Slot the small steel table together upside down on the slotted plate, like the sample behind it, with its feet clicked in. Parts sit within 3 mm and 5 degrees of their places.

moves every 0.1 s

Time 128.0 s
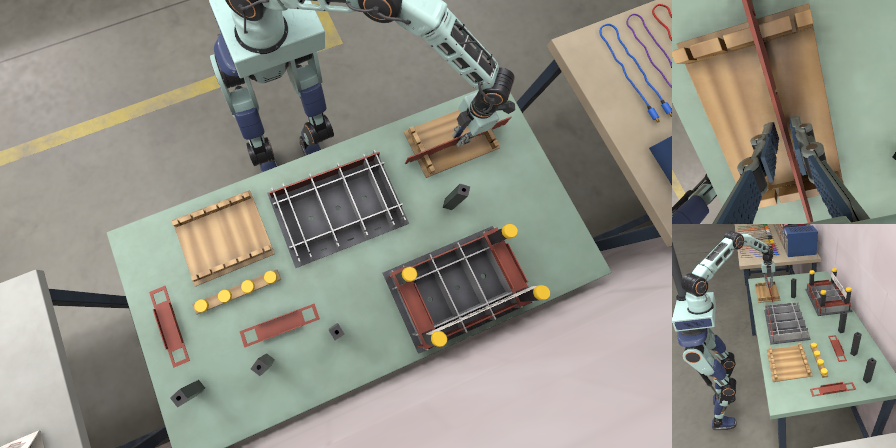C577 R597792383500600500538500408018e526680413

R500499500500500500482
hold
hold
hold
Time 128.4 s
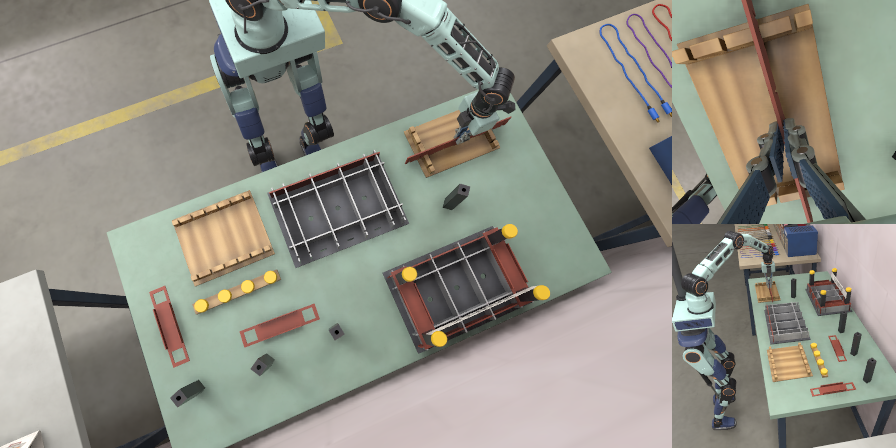C577 R597792383500600500538500408004e526680413

hold
hold
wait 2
R500491500
R499481499
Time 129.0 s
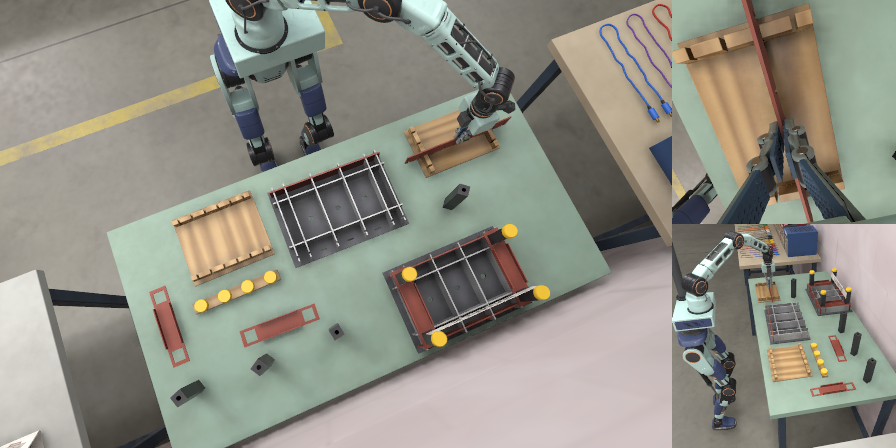C577 R597791383500600500538500407004e525679413

R498467497
R493459494
R483459484
R471465473
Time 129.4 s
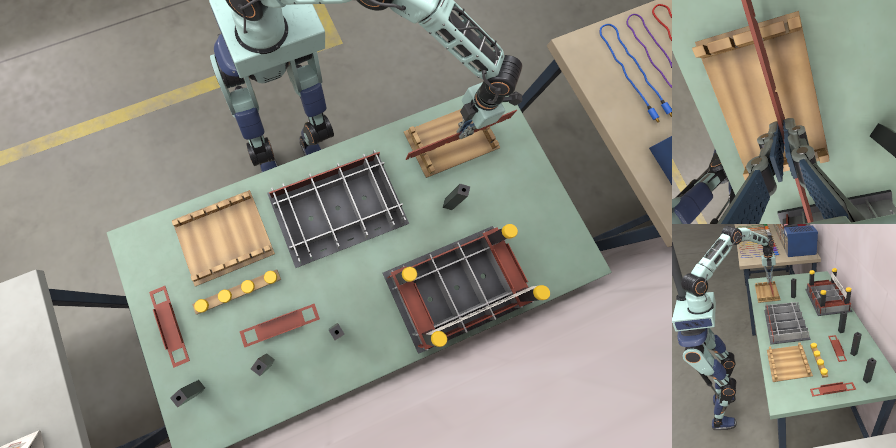C577 R594776379500600500538500408004e520670412

R462472464
R459477462
R457482461500501500500e476481488
R456486460
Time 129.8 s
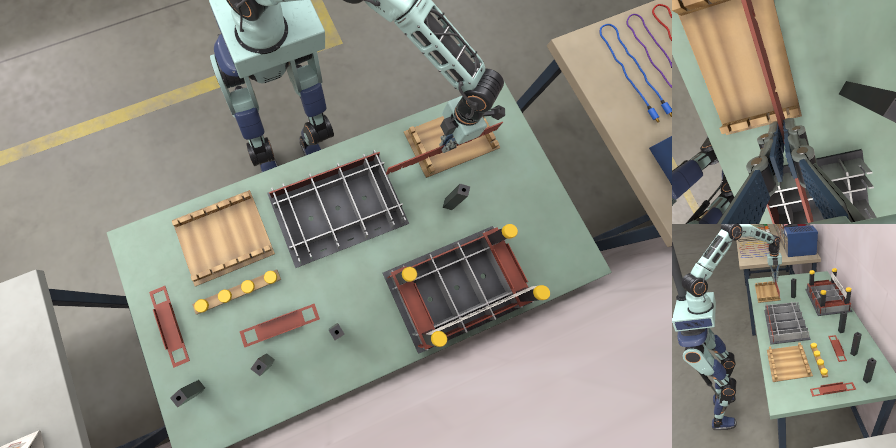C577 R576766363501600500538500407004e508659407

R456489460500501501500
R456491459
R456494459
R455496459
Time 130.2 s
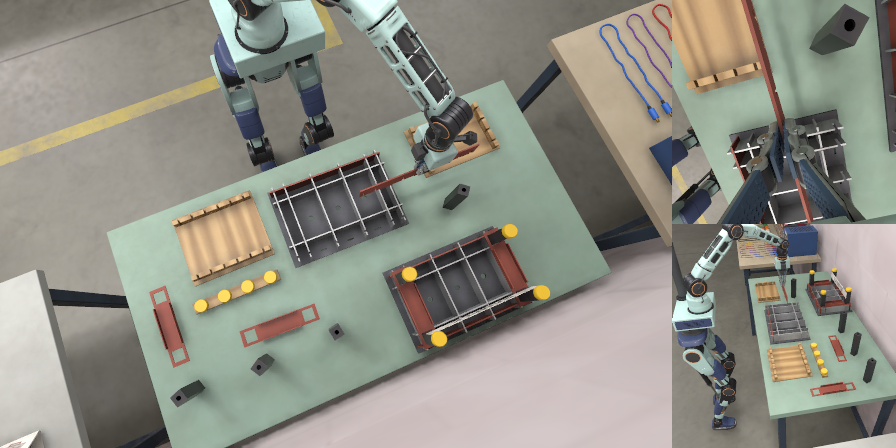C577 R556763345500600500537500407004e497655400

R456497460
R455499459
R456502459
R456505459499501500500
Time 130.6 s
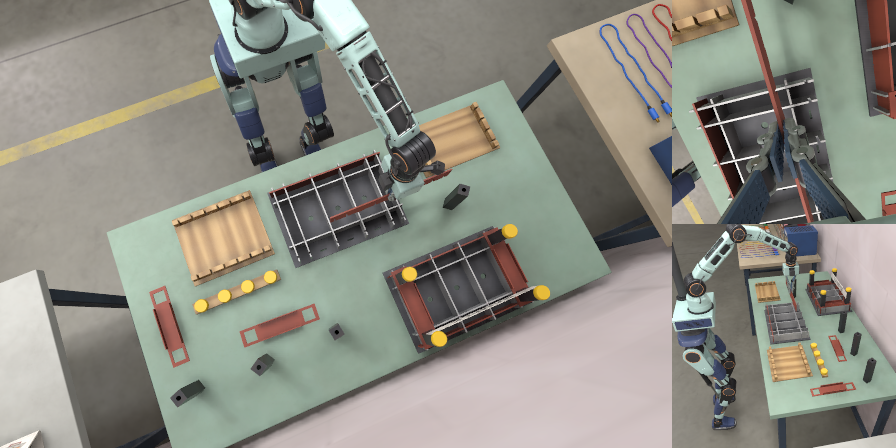C577 R536763327500600501537500407004e488655392

R457509460
R458513462
R464519466500501501500e491518479
R471524473e495519481
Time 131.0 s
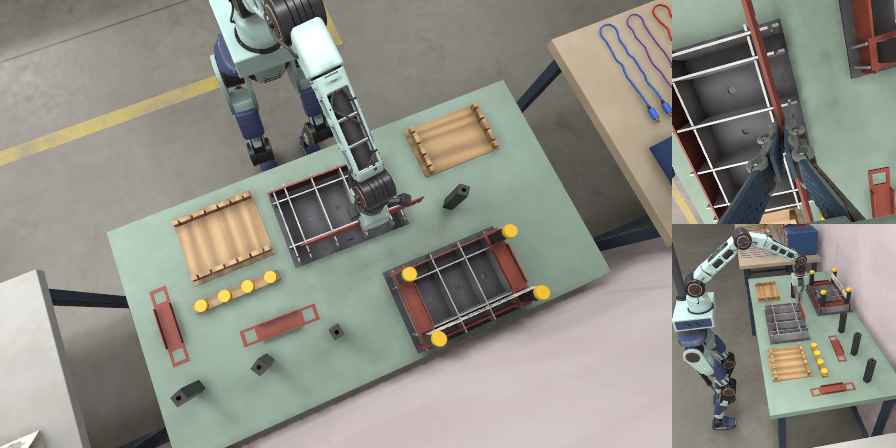C577 R517770311500600501536501407004e482662382

R483524484e497515487
R493518494e500509493
R499508499e501504498
R501501501e501500500
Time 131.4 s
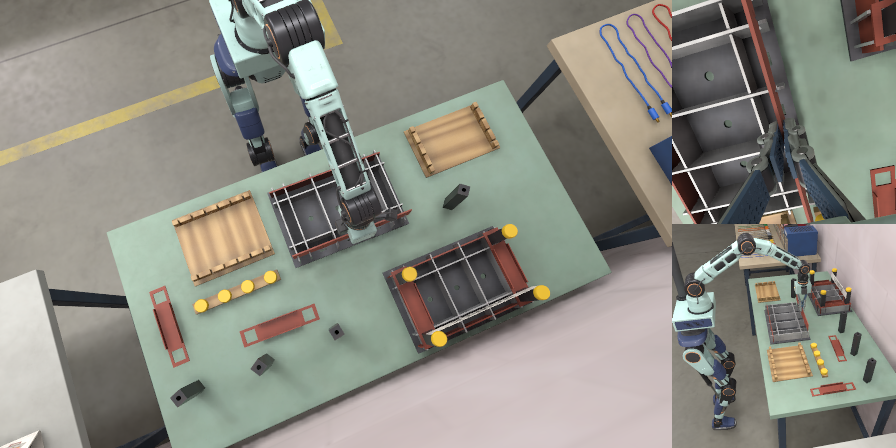C577 R512778306500600500536500407004e481667378

Re500499501
hold
hold
R499499501
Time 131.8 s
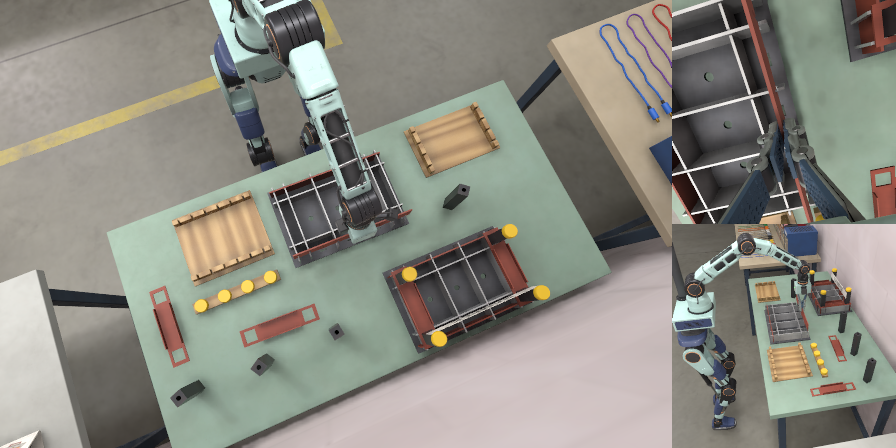C577 R513778307500600500536500407004e481667378

R498501501
R499503501
R500505501
R500508500
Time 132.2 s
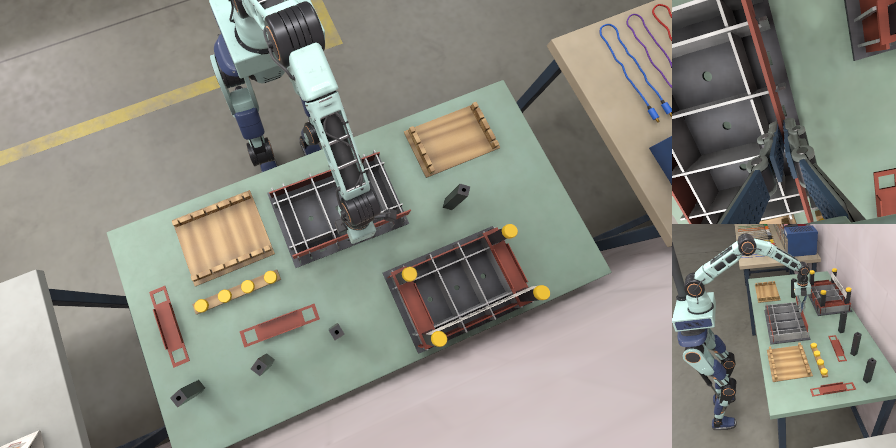C577 R512781307500600500536500407004e481667377

R500510500
R500512500
R500514501
R500514501
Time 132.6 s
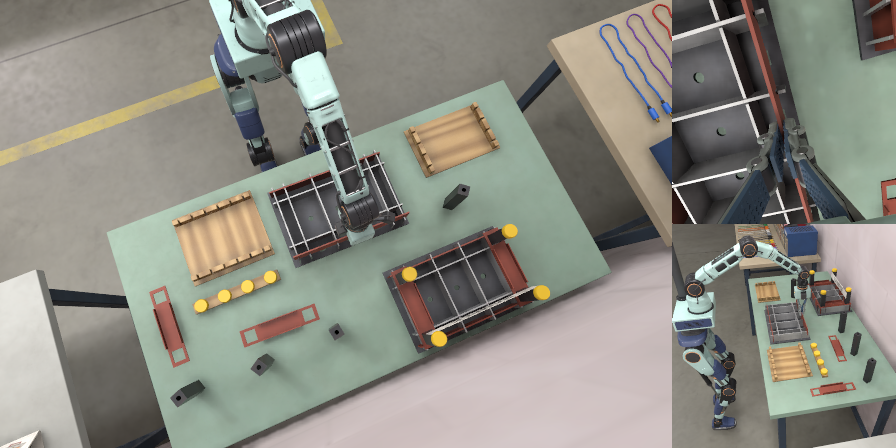C577 R512788307500600500536500407004e482670375

R500513500
R500511500
R500508500
R500505500
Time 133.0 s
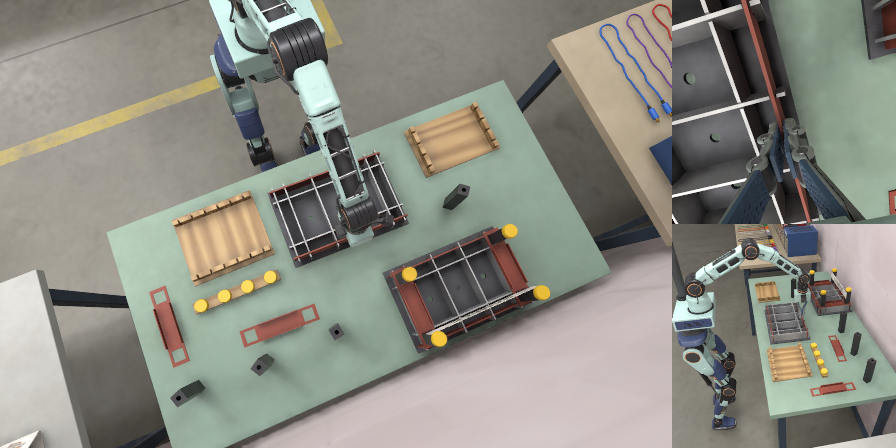C577 R512793307500600500536500407004e482673374

R500504501
R500502500500500499500
hold
hold
R500498500500500500500
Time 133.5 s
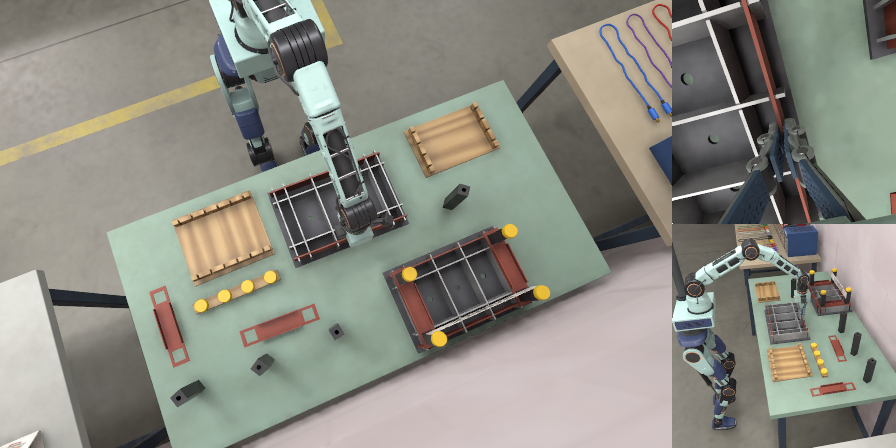C577 R512794307500600500536500407004e483674373

hold
hold
hold
R500500500500500500512
hold
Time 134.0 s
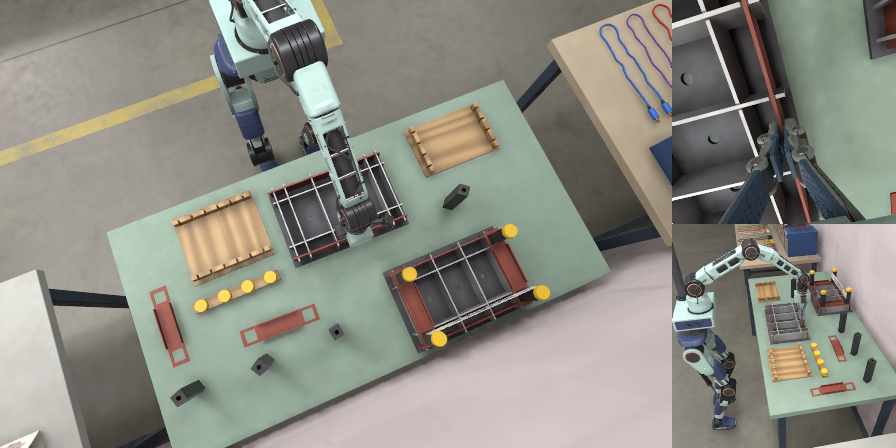C577 R512794307500600500536500407006e483674373

hold
hold
R500498501
R500493501
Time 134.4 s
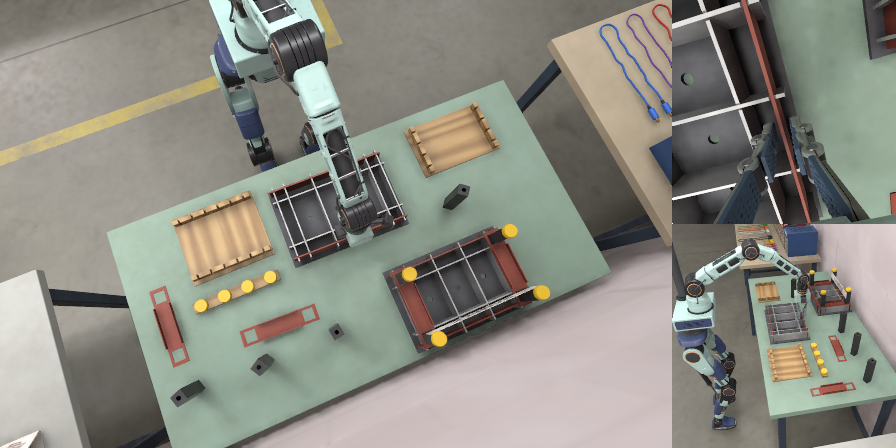C577 R512793307500600500536500407018e482674374

R500486500
R500479500
R500476500
R500480501
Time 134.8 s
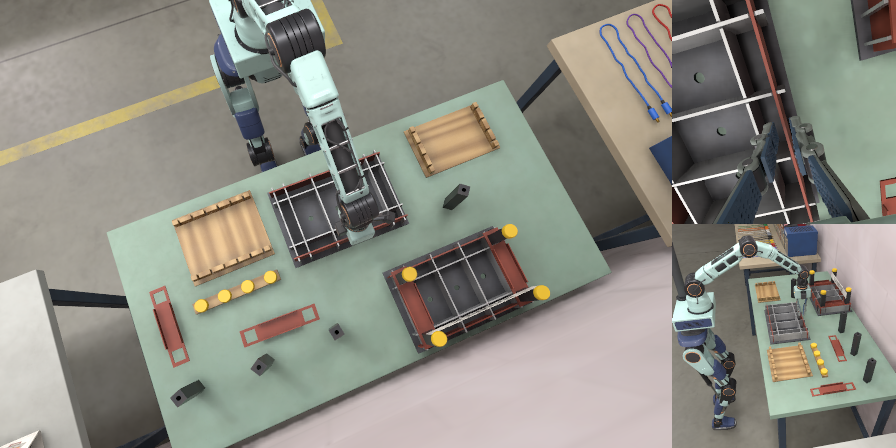C577 R512785307500600500536500407018e481669376

R500486500
hold
hold
hold
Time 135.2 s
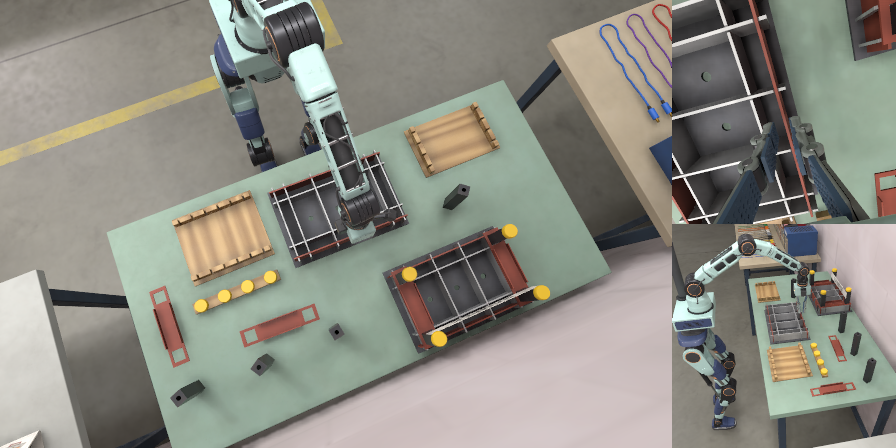C577 R512782307500600500536500407018e481668377

hold
hold
B501498500
B502495500
B503491500
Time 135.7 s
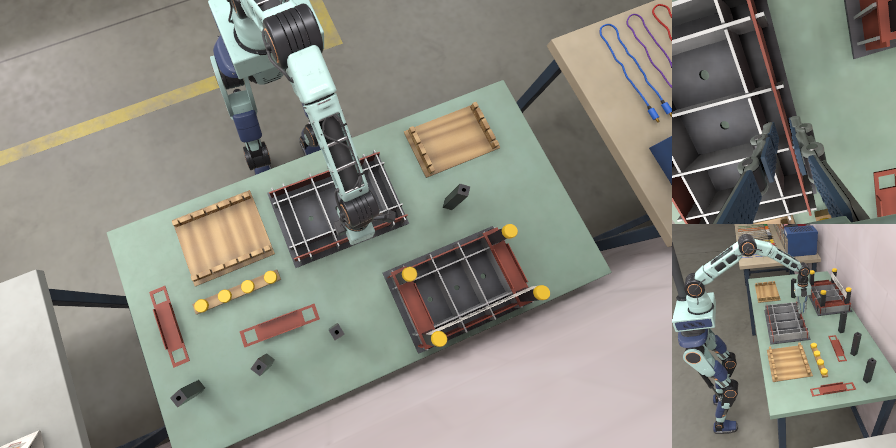C577 R511782306500600500536500407018e480668376

B505486500
B506482500
B507478500
B509475500
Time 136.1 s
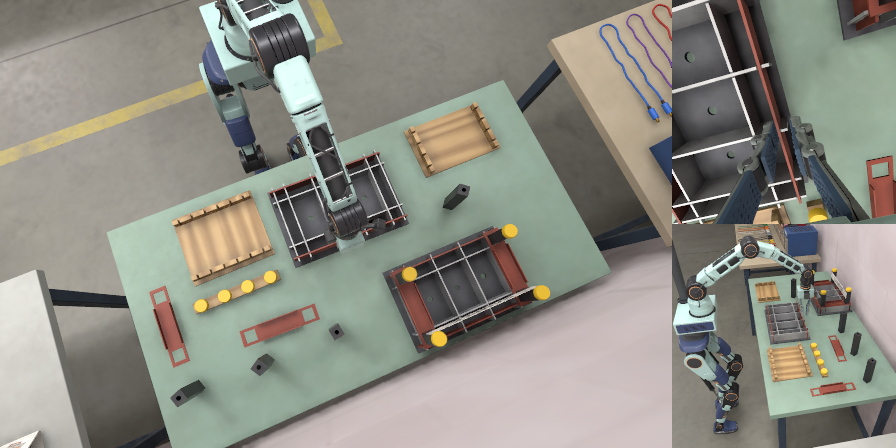C577 R504781300500600500536500407018e474668371

B510472500
B511470500
B512468500
B512465500
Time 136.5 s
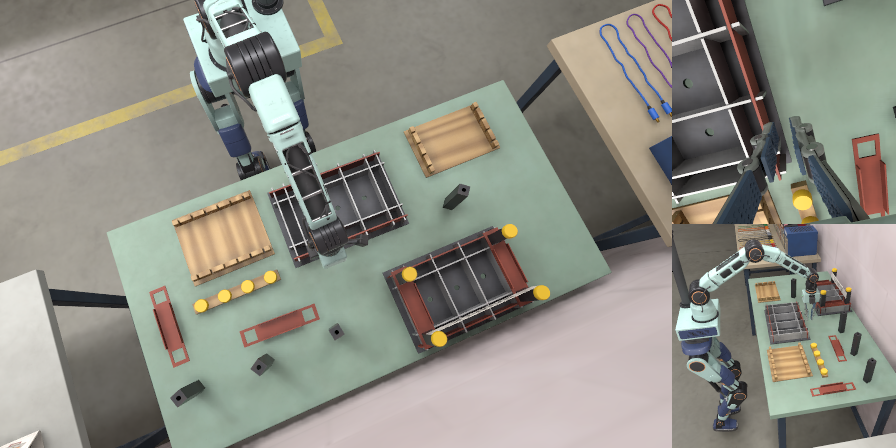C577 R494781290500600500536500407018e464668362

B513463500
B513463500
B513463500
B513463500
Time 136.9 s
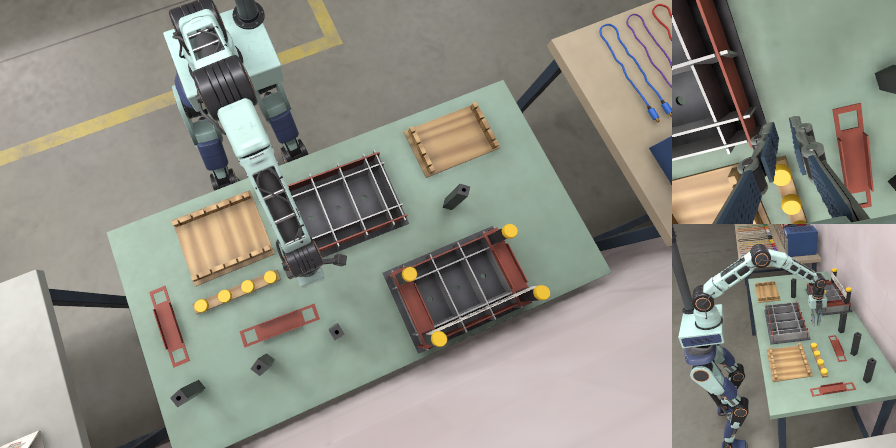C577 R480782279500600500536500407018e451668350

B513464500
B513465500
B512466500
B511468500
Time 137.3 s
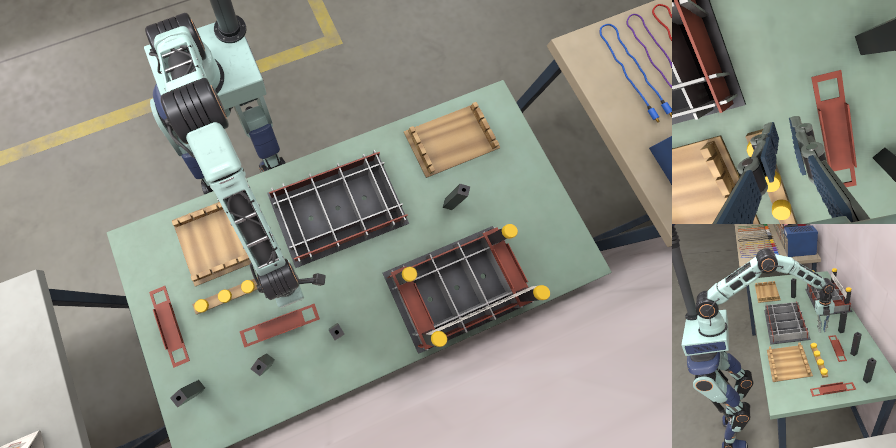C577 R468782268500600500536500407018e438668339

B510471500
B509474500
B508477500
B507481500
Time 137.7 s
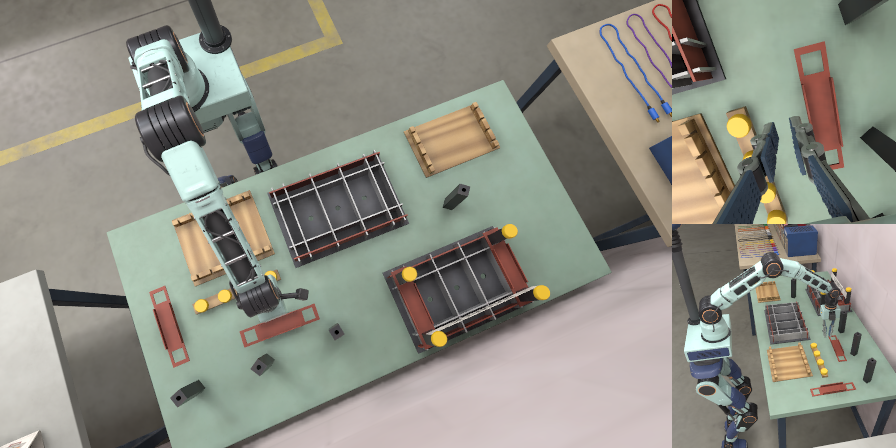C577 R459782260500600500536500407018e429668331

B505485500
B504489500
B503493500
B501497500
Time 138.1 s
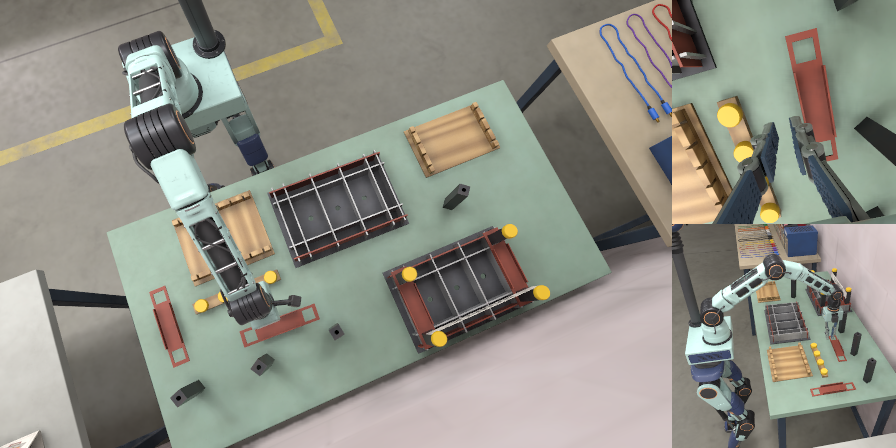C577 R456782257500600500536500407018e425668327

hold
hold
hold
hold
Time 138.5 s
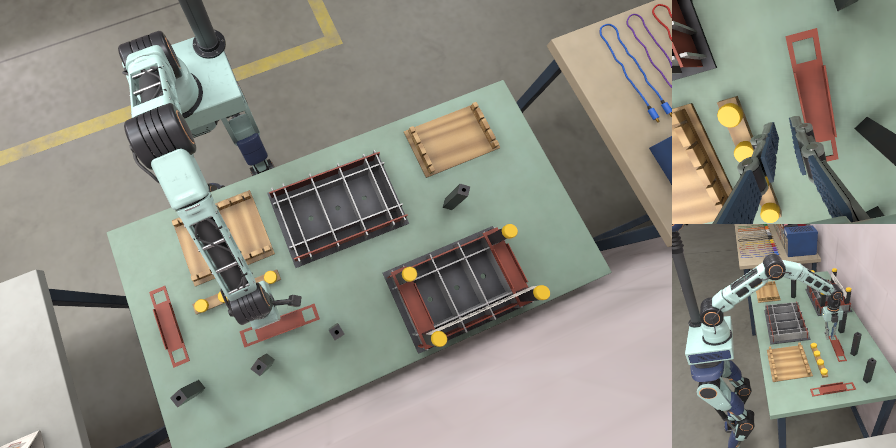C577 R456782257500600500536500407018e425668327

R499492499500501500532
R496483496500503499500
R487474488501508496500
R478472479503514493500
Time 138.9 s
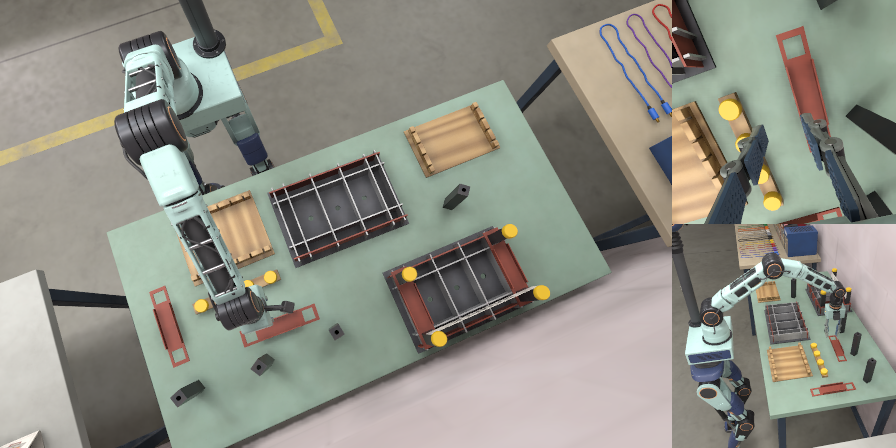C577 R452773254504600501528500404050e422665327

R469474469503520491500
R463480463502524489500
R461486461501526488500
R459489459500527487500
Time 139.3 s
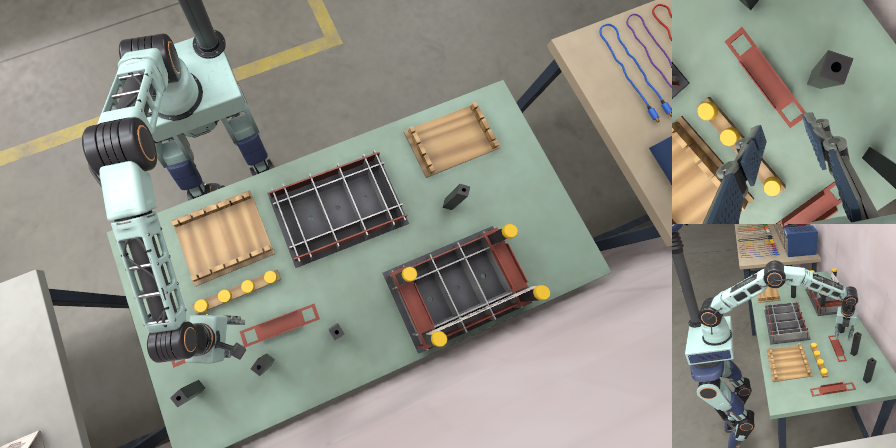C577 R436765238521598499491501400050e408668322

R460491459498527487500
R458492458496527488500
R459493459495527488500
R459494459494527489500
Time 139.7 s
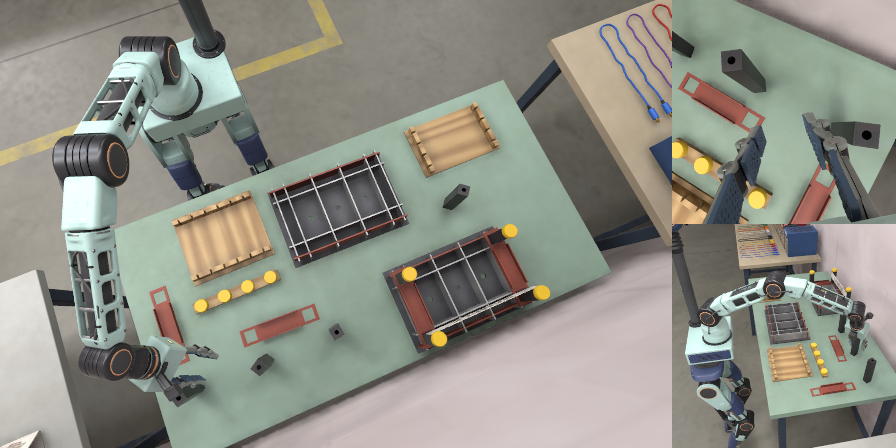C577 R417761220535592482451501413050e394672318

R461493461493525490500
R467493465493522492500
R475495474494517494500
R484497484496511497500
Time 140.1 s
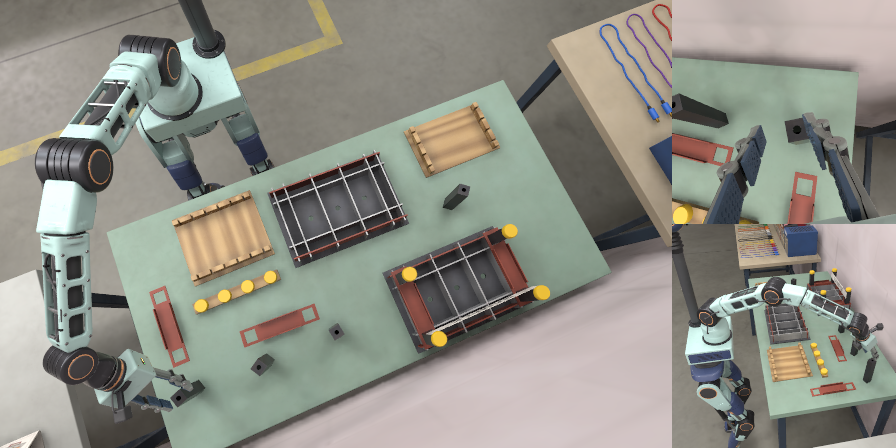C577 R404759207536586463428501431050e385675317

R492498492498506499500
hold
hold
hold
hold
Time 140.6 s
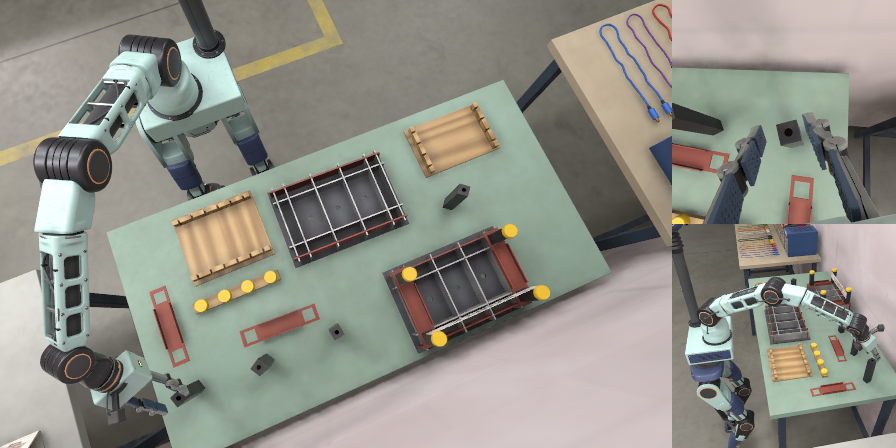C577 R402759205535585461426500433050e385675317

hold
hold
R501500500
hold
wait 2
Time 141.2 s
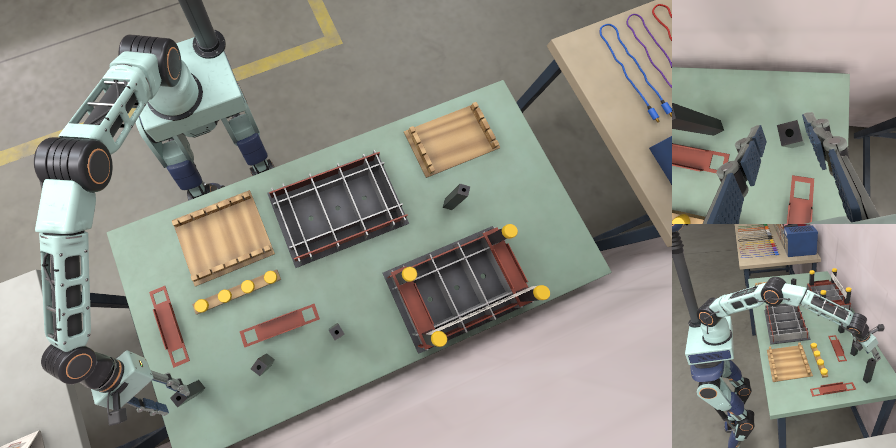C577 R403759205535585461426500433050e385675317

R500507499
R500515498499500500500
R500525497
R500529498
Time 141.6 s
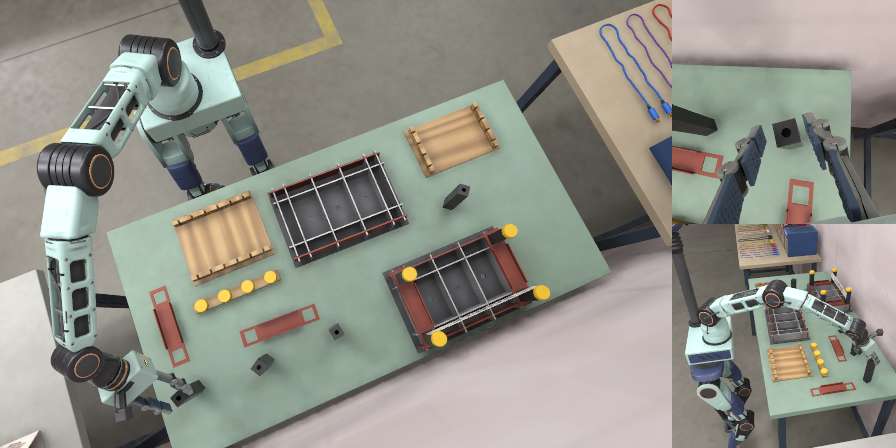C577 R403767205535585461426500433050e385677316

R500526498
R500518499
R500509500
hold
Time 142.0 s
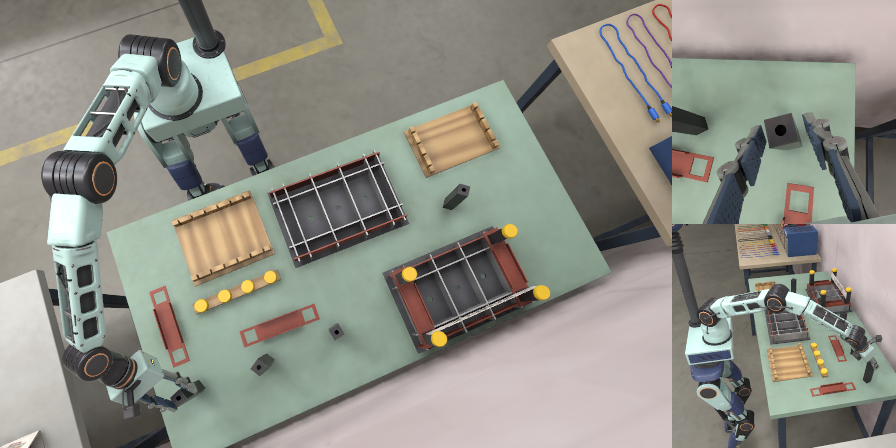C577 R403773204535585460426500433050e384682314

hold
R500499500500501500460
R500500500500501500460
R501500500500500500460
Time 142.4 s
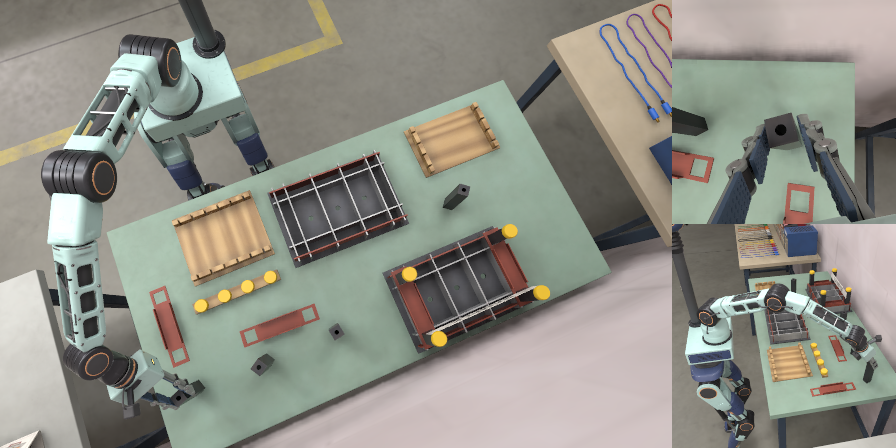C577 R403773204535585460425500434031e384681314

R501500500500500500464
hold
R500500500
hold
hold
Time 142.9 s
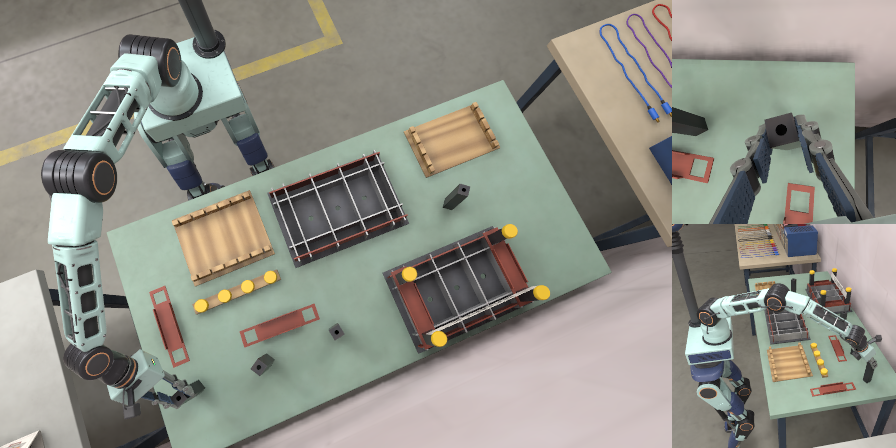C577 R403773204535585460425500434030e384681314

R500491500
R501481501500499500500
R504468509500497500500
R508462520500495500500e503468516
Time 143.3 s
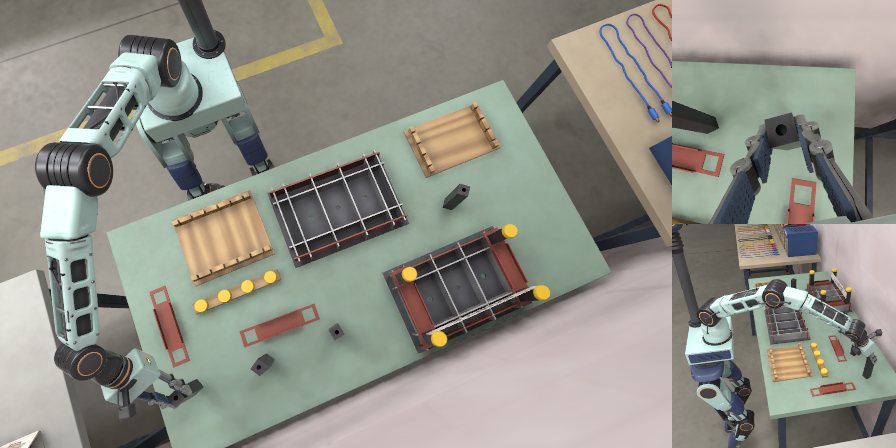C577 R404764207536585461427500431030e384677316

R513464534500492500500e502459523
R518471545500488500500e499458527
R521478552500486500500e498460529
R522483555501485500500
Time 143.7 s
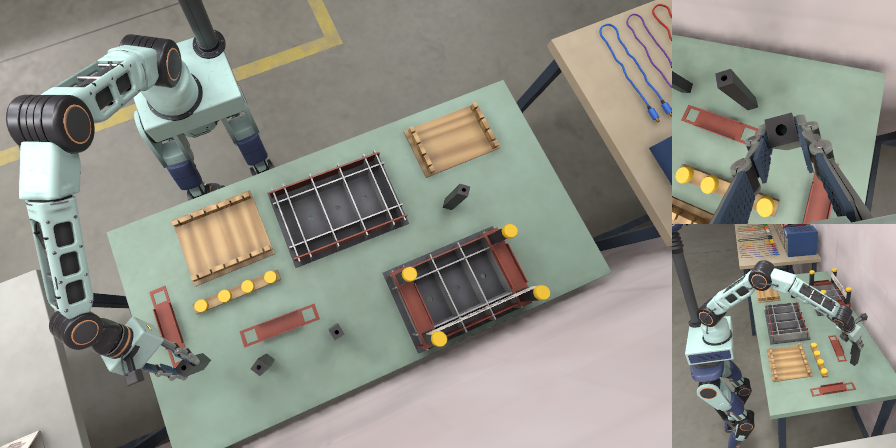C577 R412752227542584467440499420030e385658328

R522488555501485500500
R523491556501485499500
R523493558501485499500
R523494558501485500500
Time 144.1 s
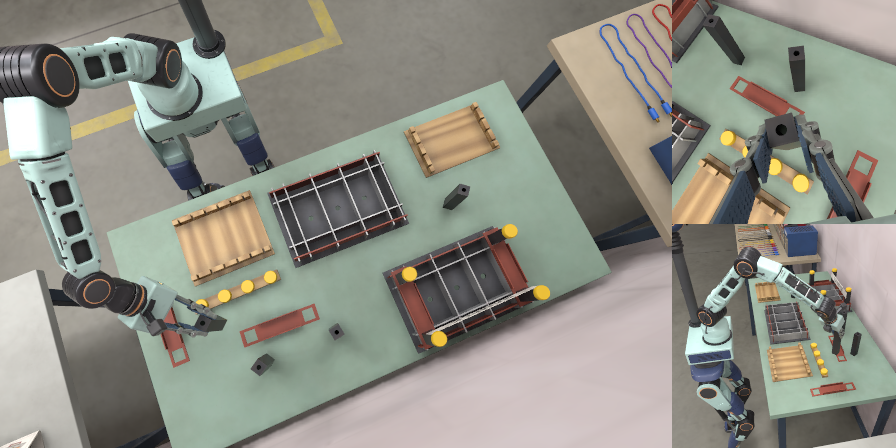C577 R423748251549584477459499409030e384645341

R522496557501485500500
R523498557501484500500
R522499557501484500500
R523500557501485500500
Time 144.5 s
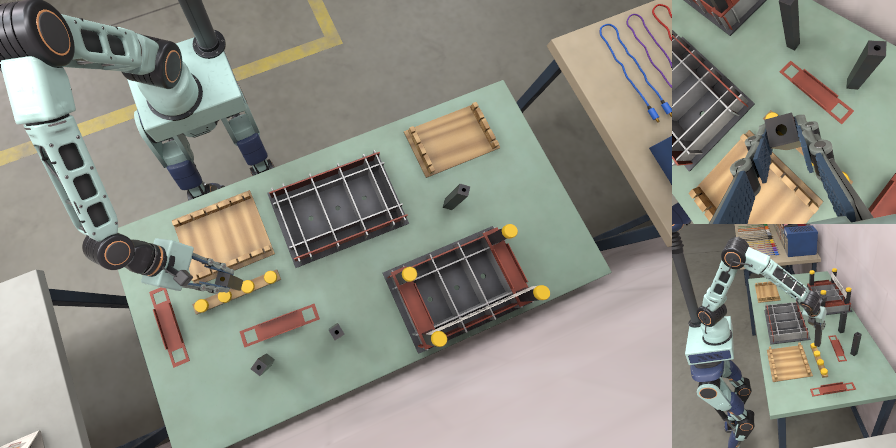C577 R433748276552584489481499402030e385638353

R523501557501485500500
R522501556501485500500
R522502557501485500500
R522503557501485500500
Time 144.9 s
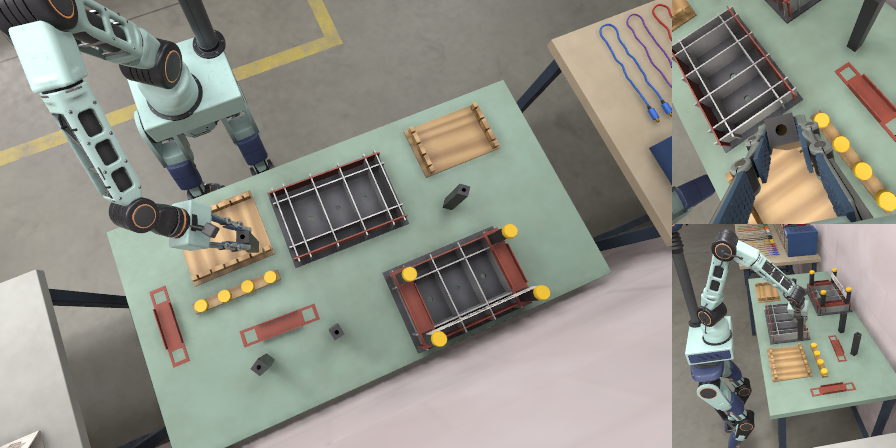C577 R444749301553585500502499400030e388632364

R522504556501485500500
R522504557501484500500
R522505556501485500500
R521506553501486500500
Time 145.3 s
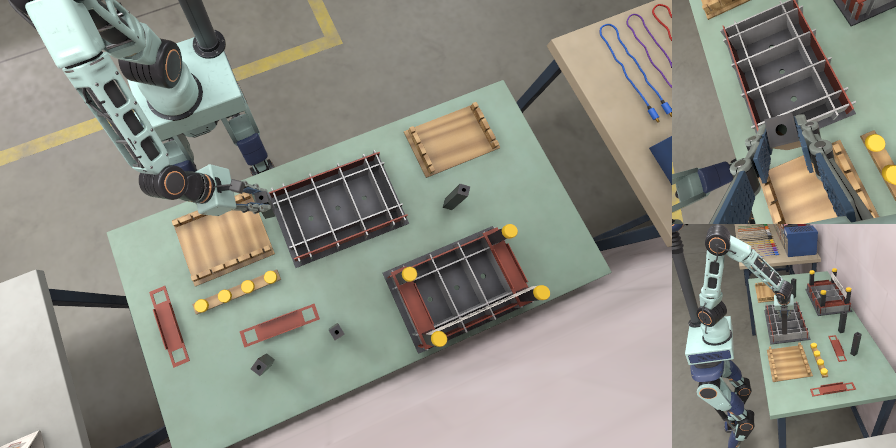C577 R454751325551585513525500403030e393629372

R517507545501488500500
R513508535501490500500
R508511520
R503513507
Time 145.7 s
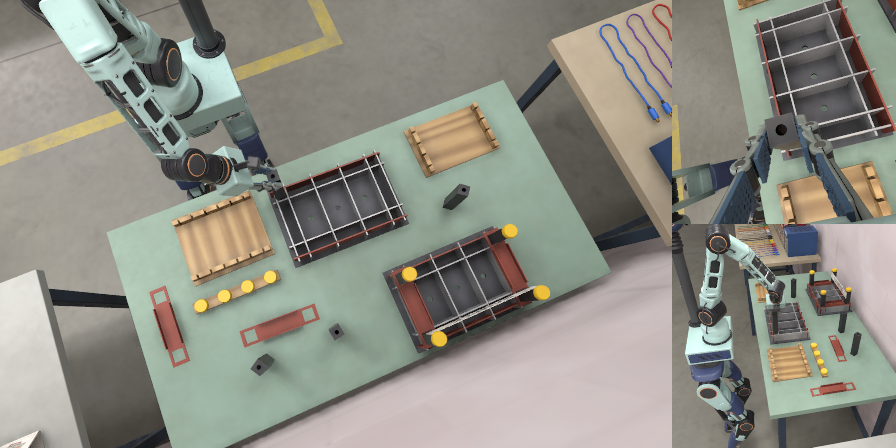C577 R460756338550585519536500407030e395629374

R500508501500499500500
R499502500
R499499500500500500500
hold
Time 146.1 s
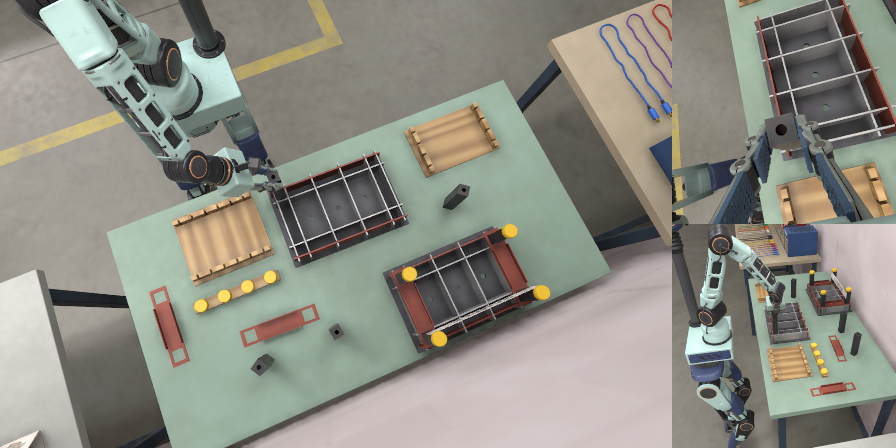C577 R459757338549585519536500407030e395629371

hold
hold
R502501500
R503502499
R502502499
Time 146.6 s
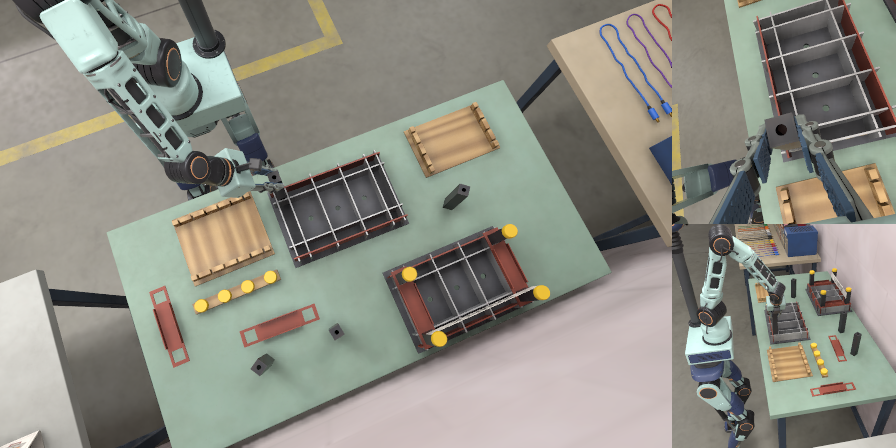C577 R460758338549585520536500407030e395630370

R500503500
R499504501
R500505500
hold
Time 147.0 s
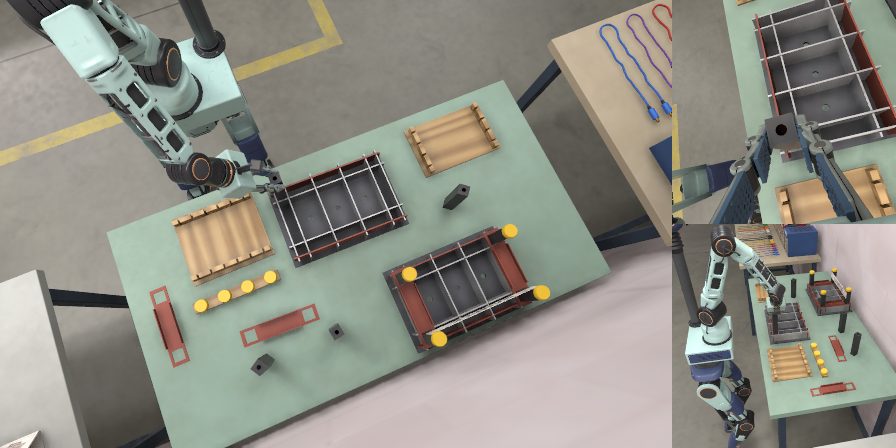C577 R460760338550585519536500407030e394631368

hold
hold
hold
R499506500
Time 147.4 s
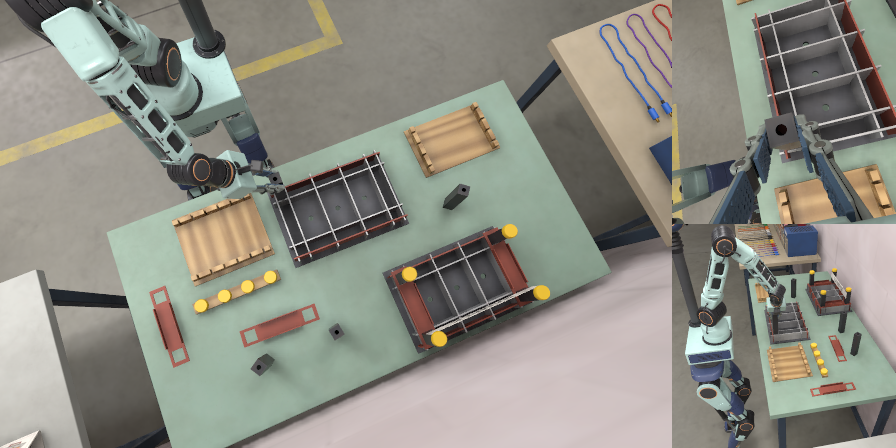C577 R460760338549585519536500407030e394631367

R499514500
R500517500
R500517500
R500514501
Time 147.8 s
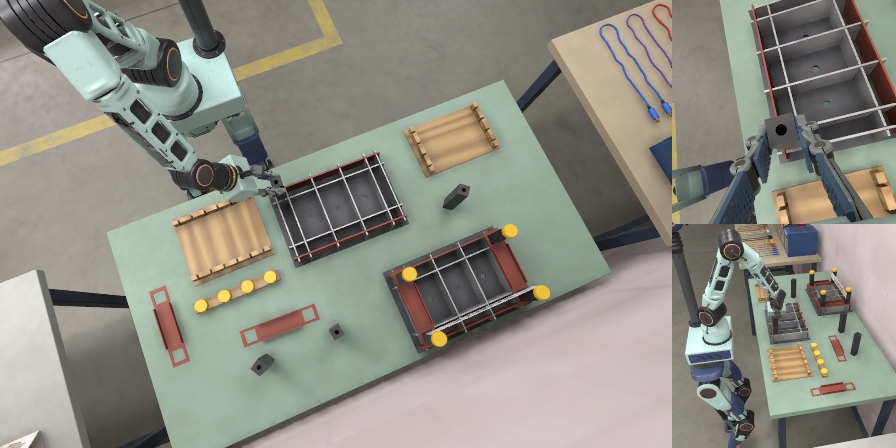C577 R460767338550585520536500407030e393634359

R500511500
R499508500
R499504500
R500501500
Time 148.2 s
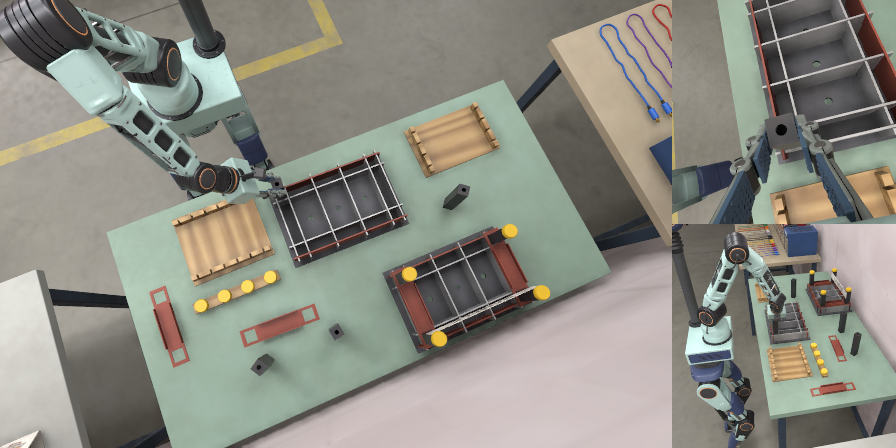C577 R460771338550585520536500407030e393636355

R500500500
hold
hold
hold
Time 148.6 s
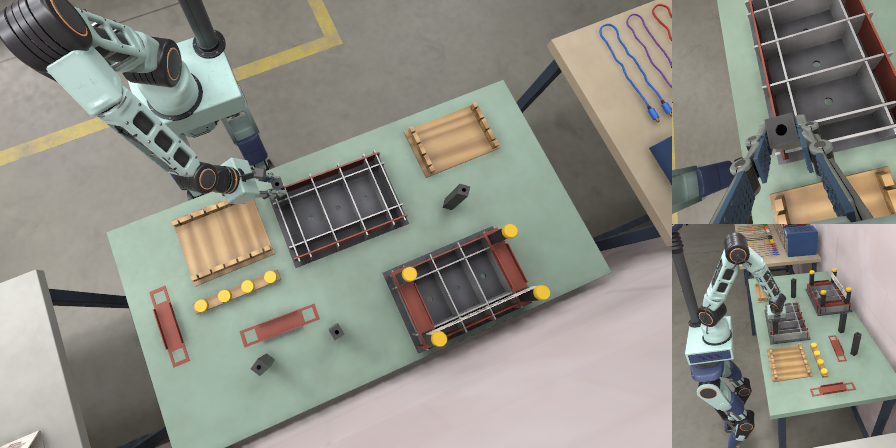C577 R460771338550585520536500407030e393636355

R500500500500500500516
hold
hold
hold
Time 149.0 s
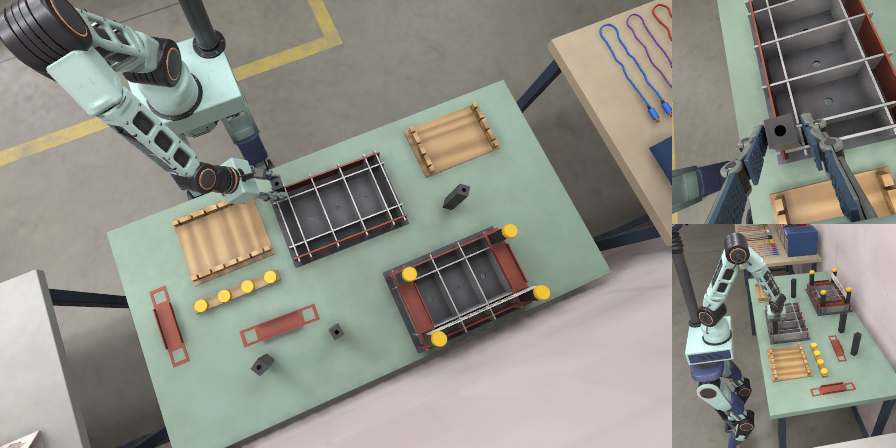C577 R460771338550585520536500407046e392636355

R500499500
R500491500
R500481500500500500504
R500469500
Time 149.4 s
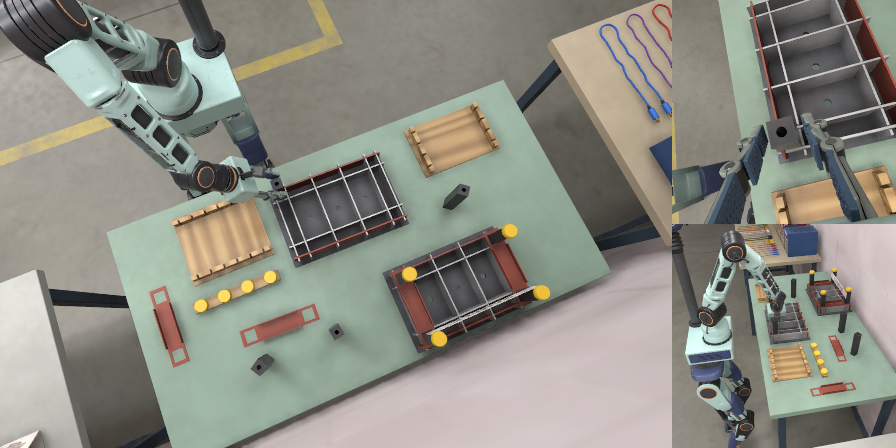C577 R460767338550585519536500407047e393634360

R500461497500501500500
R500462487500503500500
R499470475500506501500
R498479458500510502500
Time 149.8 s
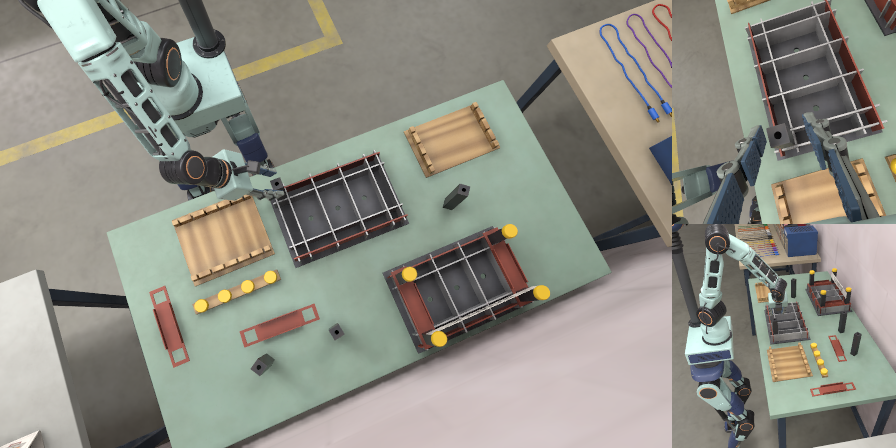C577 R460751332550585516531500405050e395629374

R497486446500513502500
R497493441500514502500
R497497439499515502500
R496501438499516502500
